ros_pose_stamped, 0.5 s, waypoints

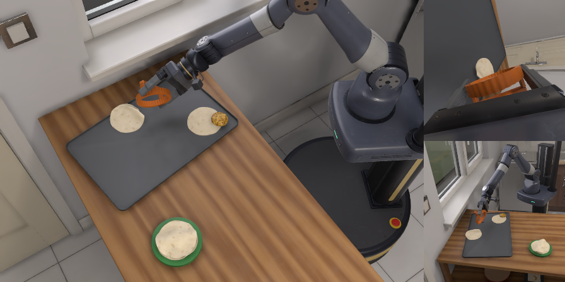R 742 3 96, 79 39 -46, 39 25 88, 104. Camera 610 881 1191, -3 -55 -84, -100 6 0
pose: {position: {x: 0.7417, y: 0.0030, z: 0.0956}, orientation: {x: 0.434, y: 0.738, z: 0.432, w: 0.284}}
gripper: {position: 0.1038}

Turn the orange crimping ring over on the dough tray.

pose: {position: {x: 0.7303, y: 0.0294, z: 0.0841}, orientation: {x: 0.066, y: 0.881, z: 0.238, w: 0.403}}
gripper: {position: 0.1014}
